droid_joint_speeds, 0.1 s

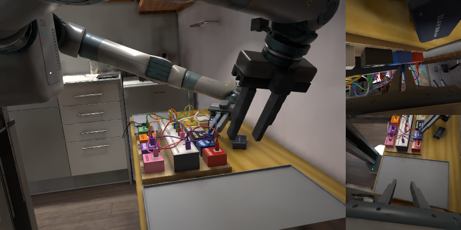R joints 101 62 -108 92 120 -80 -66, 561 -374 211, -18 39 -90, 98 4 -18, 46. L joints 66 4 -81 24 -44 105 -118, 602 -13 79, -66 -67 -34, 71 -71 0, 11. Torso joints 706. Base. Camera 333 -862 400, 16 95 -26, 98 -18 -6

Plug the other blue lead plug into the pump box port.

[0.00, -0.01, 0.00, -0.01, 0.00, 0.00, 0.00, 0.64, 0.01, -0.10, -0.01, -0.23, -0.02, 0.09, -0.10, 1.00, 0.000, 0.000, 0.000, 0.00]
